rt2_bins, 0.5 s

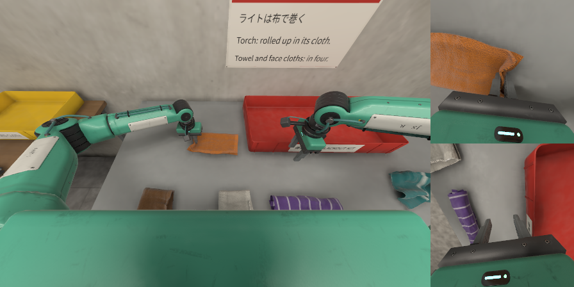R 414 -304 159, -1 0 -100, 100 -1 -1, 50. L 566 109 17, 0 -11 -99, 7 99 -11, 9. Base. Head 0 55. Camera 126 -1 626, 57 0 -82, 0 -100 0

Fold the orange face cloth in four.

0 128 128 128 128 128 128 138 127 109 154 137 128 127 244 128 128 128 128 128
